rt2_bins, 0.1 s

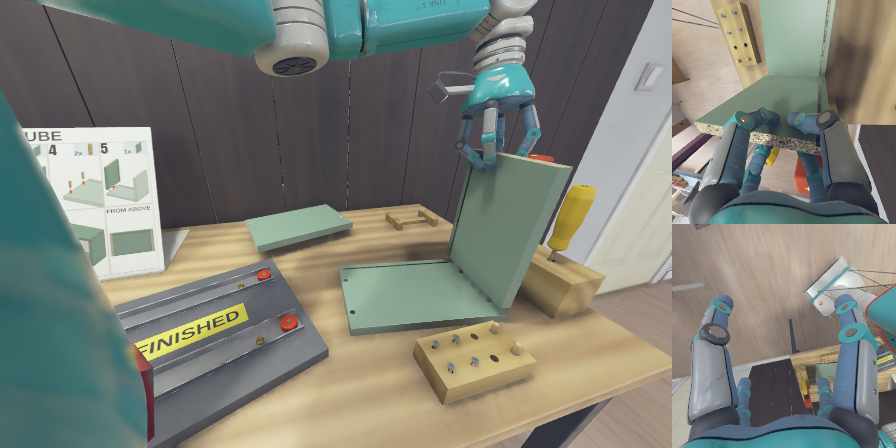R 305 -456 529, 0 0 -100, 0 100 0, 126, tips 0 -73 123, 72 0 123, 0 72 123, -72 0 123. L 557 151 221, -13 -24 -96, -10 97 -23, 21, tips 0 15 121, 15 0 121, 0 -19 122, -17 0 121. Base. Head 46 26. Camera 141 66 289, 63 65 -43, 72 -70 0

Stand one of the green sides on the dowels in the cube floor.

0 128 128 128 128 128 128 0 128 128 128 128 128 128 128 128 128 128 128 128 128 128 127 128 128 128 244 128 128 128 128 128 128 128 128 128 128 128 129 128 128 128 128 128
